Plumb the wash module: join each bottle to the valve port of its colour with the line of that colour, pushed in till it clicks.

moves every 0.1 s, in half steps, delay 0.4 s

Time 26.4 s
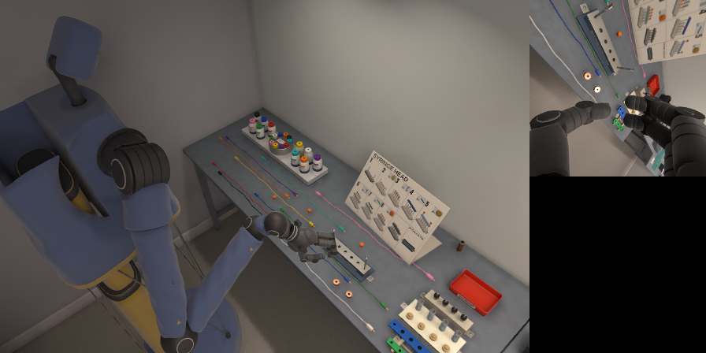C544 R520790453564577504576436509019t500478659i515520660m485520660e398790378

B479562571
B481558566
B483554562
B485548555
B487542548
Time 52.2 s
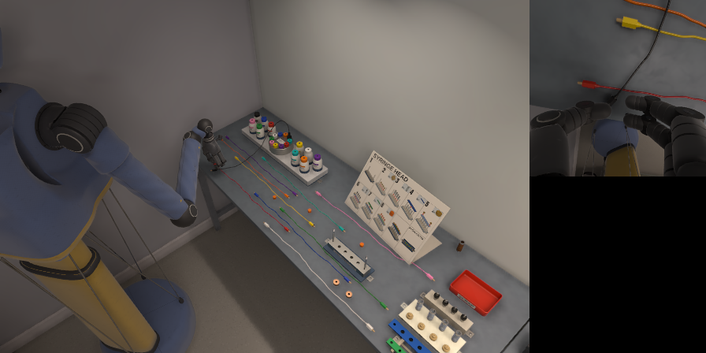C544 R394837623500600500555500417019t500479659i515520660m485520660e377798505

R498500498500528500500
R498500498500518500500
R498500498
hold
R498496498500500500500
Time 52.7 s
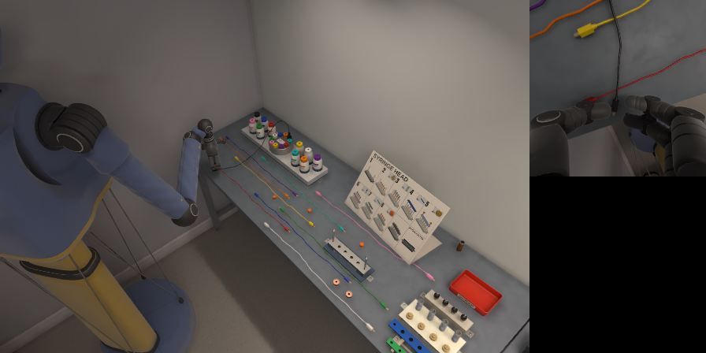C544 R394837623500600500516500401019t500479659i515520660m485520660e378798506

R498496498
hold
hold
hold
R498516500
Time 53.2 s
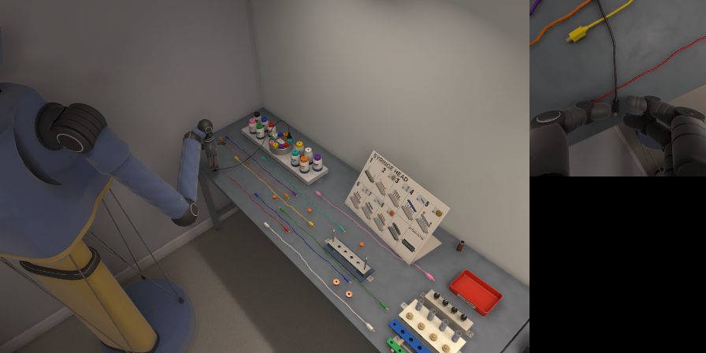C544 R394838623500600500510500401019t500479659i515520660m485520660e379798506

R498534502500500498500
R498542500
R500536500
R498528500
R498516498
R498506498
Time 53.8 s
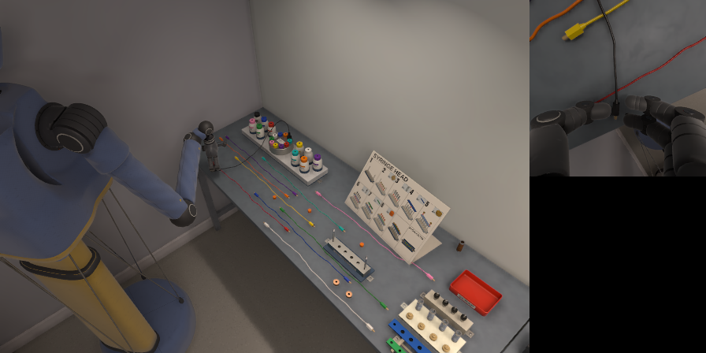C544 R394843623500600500510500401019t500479659i515520660m485520660e374799506

hold
hold
R498498498t500504501i500495500m500495500
Rt500505501
Ri500495500m500495500
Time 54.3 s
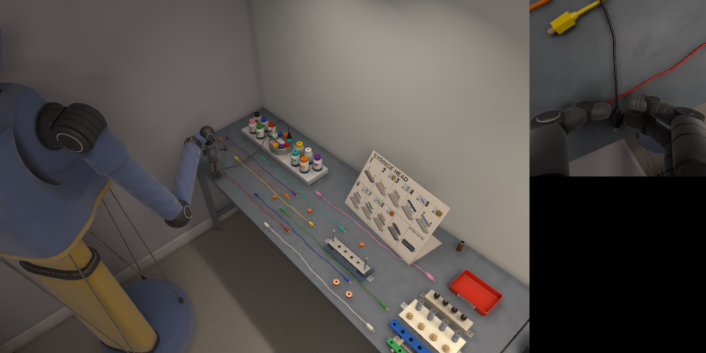C544 R394849624500600500510500401018t500479658i515520660m485520660e370801507

Rt500504500i500494500m500495500
Ri500495500m500495500
Rt500499500i500494500m500500499
Ri500494499
Ri500494499
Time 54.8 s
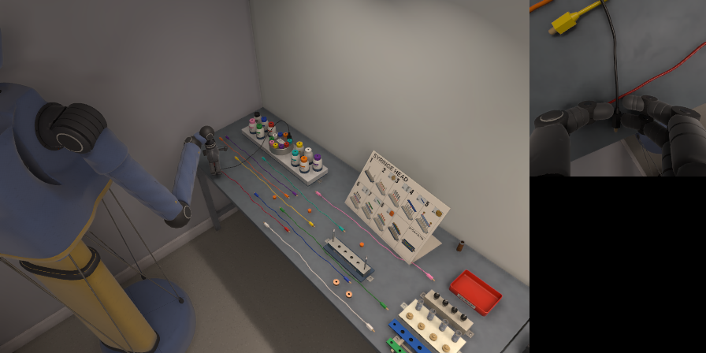C544 R394849624500600500510500401010t500483659i515515660m485515660e370801507

Rt500504498i500497497m500496498
Rt500512493i500492494m500489495
Rt500519488i500487490m500483491
Rt500520487i500486491m500483491
Rt500521486i500488493m500483491
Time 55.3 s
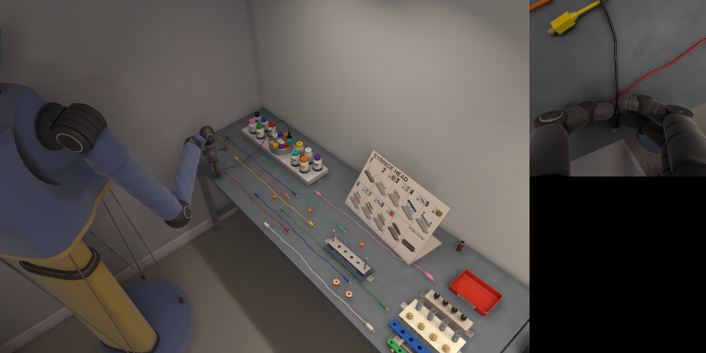C544 R394849623500600500510500401005t500483658i515507660m485514660e370801507

Rm500482491
Rt500521486i500488493
Rm500481491
hold
Rt500522485i500487492
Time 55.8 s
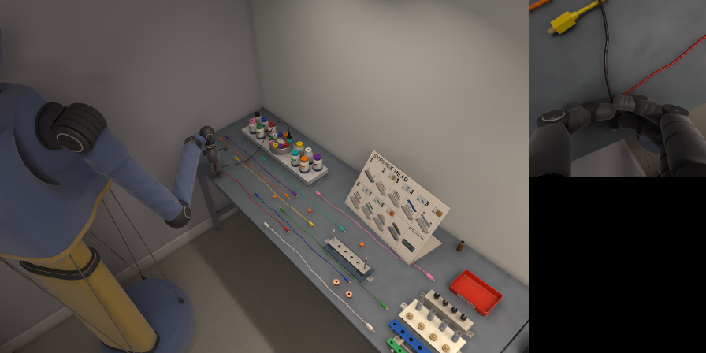C544 R394849624500600500510500401000t500486658i515503657m485511658e370801507

hold
hold
R500484502t500522484i500486491m500480490
R504464507503498497500
R515438523509494492500t500522484i500487491
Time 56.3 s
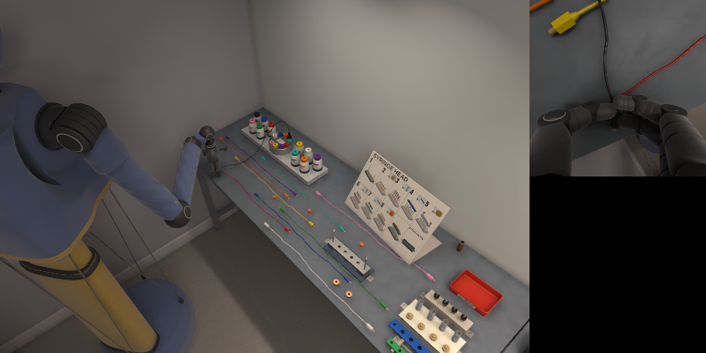C544 R394849624500600500510500401000t500486659i515502658m485511659e370800507

R525424540512490489500t500519486i500489493m500483491
R534416554515486484500t500516489i500492495m500486493
R540420563519484482500t500513492i500494497m500488495
R543424568520484479500
R542430571522484477500t500514491i500493496
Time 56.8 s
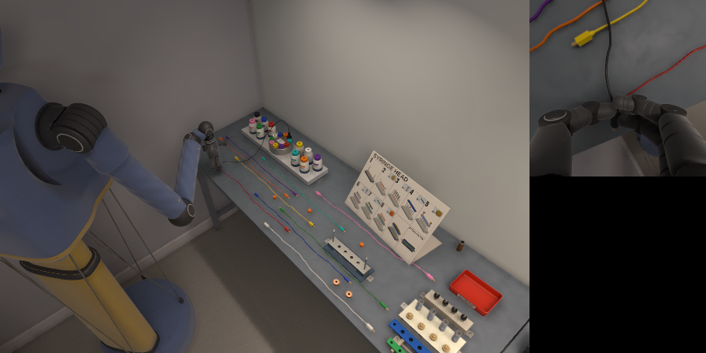C544 R397837629505600505514505401000t500486660i515502659m485511660e376798509

R544428572523482475500t500516489i500491494m500486493
R544434570521482473500t500518487i500489493m500484492
R547436574522482471500t500520485i500488491m500482490
R547440574522482469500t500522484i500487491m500481489
R547442576521484467500t500524482i500485490m500479488
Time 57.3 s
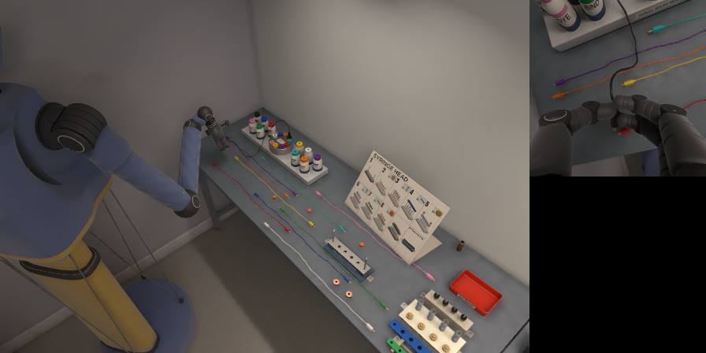C544 R410818648521594525532518407000t500486661i515502659m485511661e378796518

R547446578521484465500
R547450578523484462500i500485489e408512540
R547452576522484460500e429508530
R549456573522486458500e456504522
R549462575524486458500e483500514
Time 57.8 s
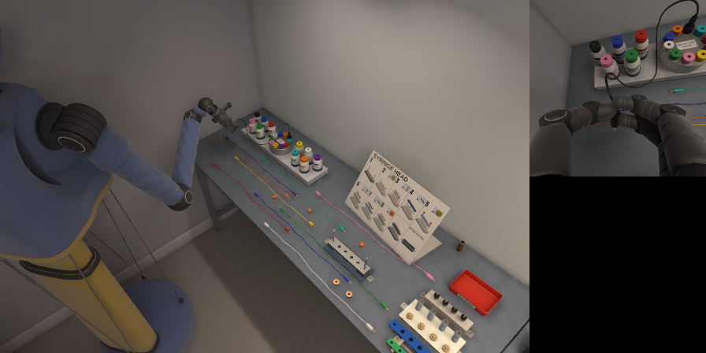C544 R425802670540579546552522418000t500486661i515501659m485511661e364797530

R549470575523486456500e510496506
R549476575523488454500e529492504
R546490572521488455500e538488504
R543506564521490455500e542486505
R534532552518492459500e536488505
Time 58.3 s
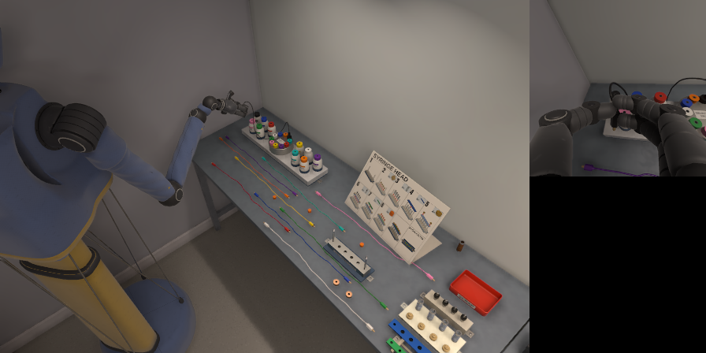C544 R440791692556551565569513429000t500486661i515501659m485510661e358797536

R524552538514496468500e524490509
R512558520510496479500
R504554507506498489500
R498542500503500493500
R496524499502500498500t500522484i500487491m500481489
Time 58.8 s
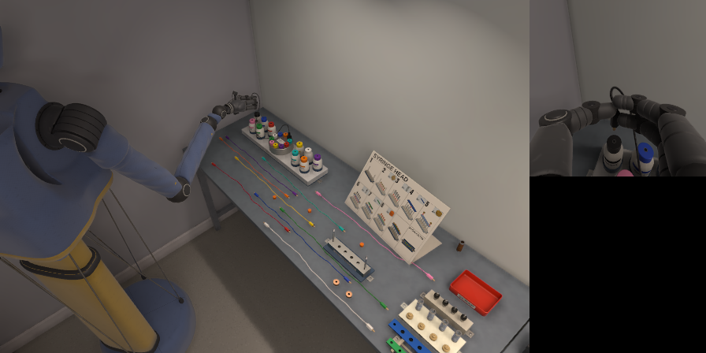C544 R451795709565518574576496435000t500486661i515501659m485510661e366794539

R497512497t500519487i500490493m500484491
Rt500515489i500492495m500486493
Rt500513491i500494496m500488494
hold
hold
